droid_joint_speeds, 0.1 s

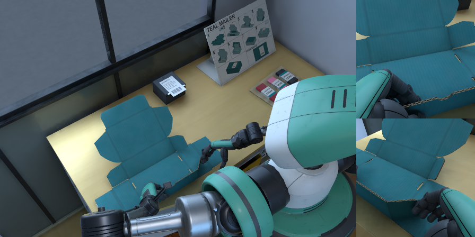R joints 34 46 -70 120 37 -42 63, 330 30 55, -28 51 -82, 93 36 -9, 62, tips 15 8 125, 21 84 125, 4 85 125, -13 86 122, -27 88 109. L joints -49 109 -6 124 129 17 2, 325 247 32, -5 -57 -82, -99 -10 13, 0, tips 16 -39 124, 21 -50 124, 5 -52 124, -12 -54 121, -27 -56 108. Torso joints 301. Base. Camera -189 484 1205, 54 -31 -78, -50 -86 0

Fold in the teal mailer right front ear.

[0.02, -0.63, 0.04, -0.24, -0.44, -0.57, 0.39, 0.35, 0.000, 0.000, 0.000, 0.003, 0.011, -0.001, 0.000, 0.000, 0.000, 0.000, 0.000, 0.000, 0.000, 0.000, 0.000, 0.02, 0.00, -0.02, 0.01, 0.00, 0.01, 0.00, 1.00, 0.000, 0.000, 0.000, 0.000, 0.000, 0.000, 0.000, 0.000, 0.000, 0.000, 0.000, 0.000, 0.000, 0.000, 0.000, -0.001, 0.000, 0.000, 0.00]
